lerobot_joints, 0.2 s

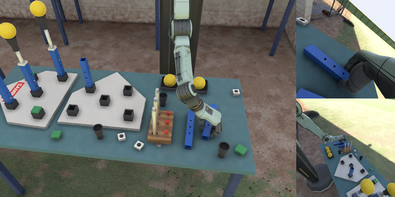R joints -11 23 54 38 -69 -84, 584 223 24, 0 0 -100, 12 99 0, 25, tips 20 31 149, 26 75 150, 5 75 149, -17 74 146. Torso joints 711. Base. Camera 1377 113 991, -69 -16 -71, -19 98 -3
{"j1.pos": -10.9, "j2.pos": 23.1, "j3.pos": 53.9, "j4.pos": 38.0, "j5.pos": -69.1, "j6.pos": -83.9, "grip.pos": 22, "thumb_x.pos": 20.5, "thumb_y.pos": 30.5, "thumb_z.pos": 148.8, "index_x.pos": 26.5, "index_y.pos": 75.2, "index_z.pos": 150.4, "middle_x.pos": 5.0, "middle_y.pos": 74.9, "middle_z.pos": 149.4, "ring_x.pos": -16.5, "ring_y.pos": 73.7, "ring_z.pos": 145.8, "t1.pos": 710.9, "forward.pos": 0.0, "left.pos": 0.0, "turn_left.pos": 0.0}

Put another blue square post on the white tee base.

{"j1.pos": -10.9, "j2.pos": 22.5, "j3.pos": 56.3, "j4.pos": 37.5, "j5.pos": -70.4, "j6.pos": -82.7, "grip.pos": 9, "thumb_x.pos": 23.6, "thumb_y.pos": 69.5, "thumb_z.pos": 134.3, "index_x.pos": 26.2, "index_y.pos": 52.0, "index_z.pos": 141.4, "middle_x.pos": 5.9, "middle_y.pos": 66.1, "middle_z.pos": 146.2, "ring_x.pos": -15.5, "ring_y.pos": 67.2, "ring_z.pos": 143.3, "t1.pos": 710.9, "forward.pos": 0.0, "left.pos": 0.0, "turn_left.pos": 0.0}
